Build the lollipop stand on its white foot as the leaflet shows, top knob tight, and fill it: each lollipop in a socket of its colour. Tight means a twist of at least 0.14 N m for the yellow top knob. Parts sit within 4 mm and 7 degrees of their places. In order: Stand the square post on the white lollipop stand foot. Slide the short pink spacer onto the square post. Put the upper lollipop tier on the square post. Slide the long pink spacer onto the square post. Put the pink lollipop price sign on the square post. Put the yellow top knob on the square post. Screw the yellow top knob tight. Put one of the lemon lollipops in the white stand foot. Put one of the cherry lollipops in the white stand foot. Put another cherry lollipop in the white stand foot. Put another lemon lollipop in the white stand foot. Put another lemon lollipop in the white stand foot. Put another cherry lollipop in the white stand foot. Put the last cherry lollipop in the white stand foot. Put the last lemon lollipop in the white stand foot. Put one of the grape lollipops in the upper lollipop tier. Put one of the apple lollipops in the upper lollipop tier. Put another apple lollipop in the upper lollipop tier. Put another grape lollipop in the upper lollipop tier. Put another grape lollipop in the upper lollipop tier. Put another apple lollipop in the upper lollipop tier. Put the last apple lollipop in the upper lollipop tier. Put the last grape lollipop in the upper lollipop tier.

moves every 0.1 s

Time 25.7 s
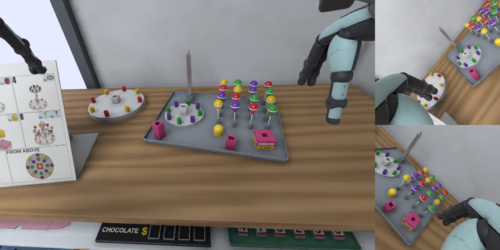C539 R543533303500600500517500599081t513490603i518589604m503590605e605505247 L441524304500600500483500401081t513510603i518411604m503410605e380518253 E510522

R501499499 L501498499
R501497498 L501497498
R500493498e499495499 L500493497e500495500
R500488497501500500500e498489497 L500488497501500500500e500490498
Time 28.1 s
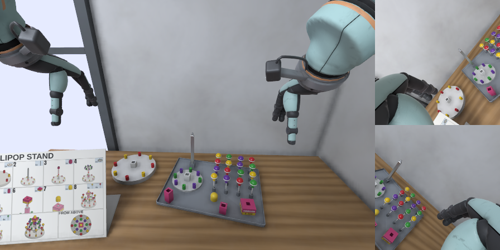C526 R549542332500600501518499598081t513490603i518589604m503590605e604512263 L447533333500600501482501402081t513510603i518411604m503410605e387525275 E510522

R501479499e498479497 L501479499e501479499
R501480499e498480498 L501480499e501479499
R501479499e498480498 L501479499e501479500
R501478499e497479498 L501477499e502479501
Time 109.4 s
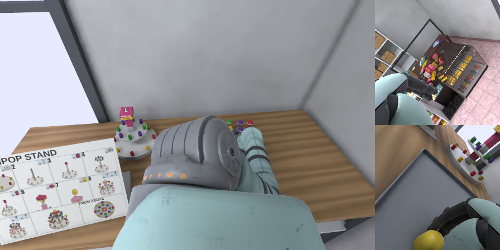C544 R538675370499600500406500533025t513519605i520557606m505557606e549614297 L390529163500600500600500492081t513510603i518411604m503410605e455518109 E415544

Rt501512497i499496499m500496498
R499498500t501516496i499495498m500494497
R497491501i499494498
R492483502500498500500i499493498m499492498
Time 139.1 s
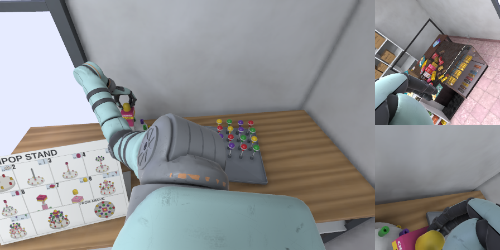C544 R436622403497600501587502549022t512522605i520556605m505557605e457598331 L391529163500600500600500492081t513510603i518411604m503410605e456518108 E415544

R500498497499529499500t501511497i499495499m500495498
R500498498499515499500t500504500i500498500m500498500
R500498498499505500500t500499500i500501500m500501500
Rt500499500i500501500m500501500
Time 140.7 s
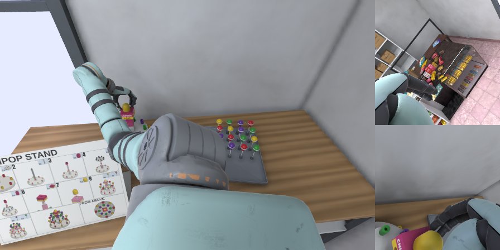C544 R436622403498600501573500569037t513515605i520564605m505564605e462603330 L391529163500600500600500492081t513510603i518411604m503410605e456518108 E415544

R501499499501448500500
R502499500500448500500
R502498500500448500500e559506517
R501499500500448500500
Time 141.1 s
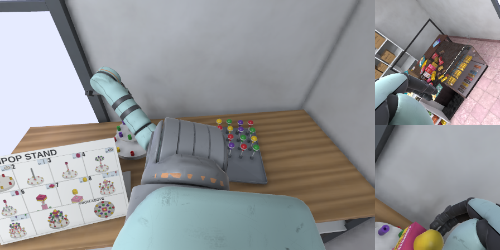C544 R436622403499600501512499599036t513515605i520564605m505564605e486611335 L391528163500600500600500492081t513510603i518411604m503410605e455518108 E415544

R501499500500448501500
R501498500500448501500
R501497500500448501500
R502497500500448501500
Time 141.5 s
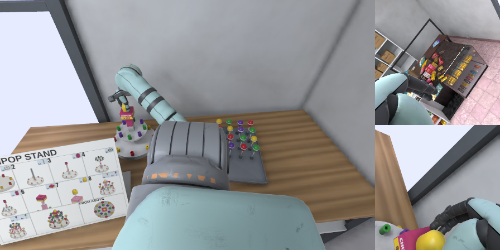C544 R435622403500600501430499571036t513515605i520564605m505564605e504605343 L390529163500600500600500492081t513510603i518411604m503410605e455518108 E415544

R502497501500448501500e505481515
R501497501500448501500
R500497501500450501500t500505500i500497500m500497500
R500496501500460501500t500507500i500495500m500495500
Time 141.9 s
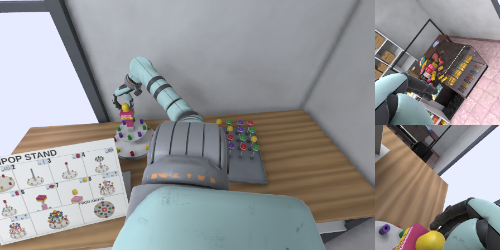C544 R435623403499600501400499501035t513515605i520563605m505564605e503596350 L390529163500600500600500492081t513510603i518411604m503410605e455518108 E415544

R501496500500471501500t500507500i500495500m500495500
R501497499500484500500t500506500i500495500m500495500
Rt500501500i500495500m500495500
Rt500503499i500499500m500499500
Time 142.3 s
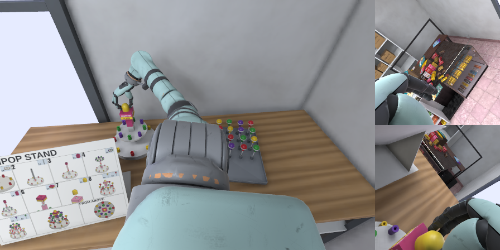C544 R436622403498600500404498473025t513520605i520558606m505558606e498591353 L390529163500600500600500492081t513510603i518411604m503410605e455518108 E415544

Rt500509497i500498499m500497498
Rt501516496i500496499m500496498
Rt501516495i499494498m500494497
Rt501514496i499493498m500493497
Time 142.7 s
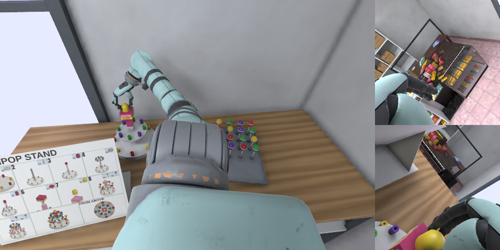C544 R435622403498600500404498473023t513523604i520558605m505559605e498591353 L390529163500600500600500492081t513510603i518411604m503410605e455518108 E415544

R501497499
hold
Rm500493498
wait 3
R501497498500510500500t501519494i499490498m500490497e506509495
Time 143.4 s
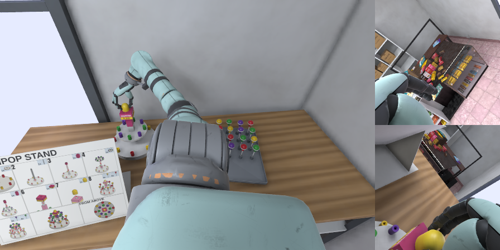C544 R436622403498600500404499473023t513523604i520558605m505559605e498591353 L390529163500600500600500492081t513510603i518411604m503410605e455518108 E415544

R501497498500522500500t501521493i499489497m500489496
R501498498500534500500
R501498499500543501500t503521493i498490497e520521485
R502497498499547501500
